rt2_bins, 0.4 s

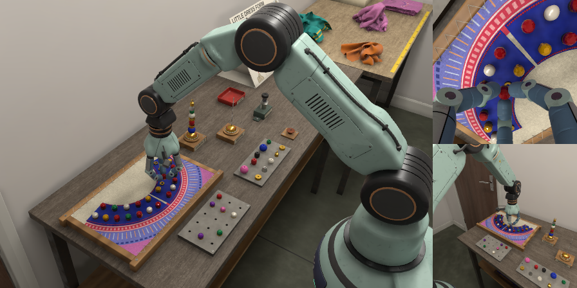R 505 -174 875, -2 1 -100, 100 -9 -2, 12, tips 0 -15 145, 12 7 144, -12 7 145. Base. Camera 244 612 1646, 11 -77 -62, -98 -18 5

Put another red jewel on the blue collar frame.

0 134 123 124 129 127 125 255 128 128 128 128 128 128 128 128 128 128 128 128
